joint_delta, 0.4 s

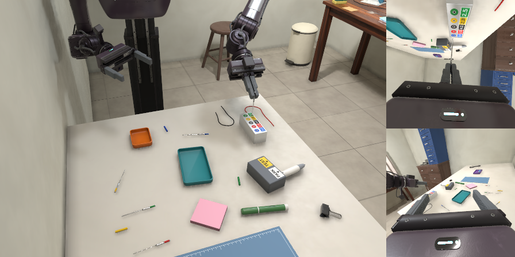R joints -15 2 -6 125 -42 -21 -162, 484 -1 217, 71 70 -11, 69 -72 -9, 110. L joints 30 82 -60 116 3 -38 -93, 572 365 149, 88 9 -47, -11 99 0, 3. Torso joints 739. Base. Camera 1415 78 673, -79 9 -60, 11 99 -1

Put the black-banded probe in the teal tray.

L507469514499472451565498
